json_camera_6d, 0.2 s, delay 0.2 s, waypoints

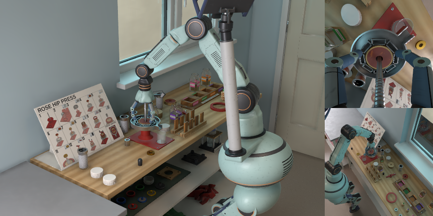R -86 45 2259, -1 92 39, -40 36 -84, 86, tips 0 -51 147, 44 25 147, -44 25 147. Base. Camera 1041, 1 -92 -39
{"arm": {"position": [-0.086, 0.045, 2.259], "rotation": [0.915, 0.162, -0.369, -0.403, 0.356, -0.843], "gripper": 0.086, "thumb": [0.000, -0.051, 0.147], "index": [0.044, 0.025, 0.147], "middle": [-0.044, 0.025, 0.147]}, "base": [0.000, 0.000, 0.000]}

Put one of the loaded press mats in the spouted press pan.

{"arm": {"position": [-0.086, 0.031, 2.253], "rotation": [0.913, 0.163, -0.374, -0.408, 0.356, -0.841], "gripper": 0.090, "thumb": [0.000, -0.052, 0.147], "index": [0.046, 0.026, 0.147], "middle": [-0.046, 0.026, 0.147]}, "base": [0.000, 0.000, 0.000]}
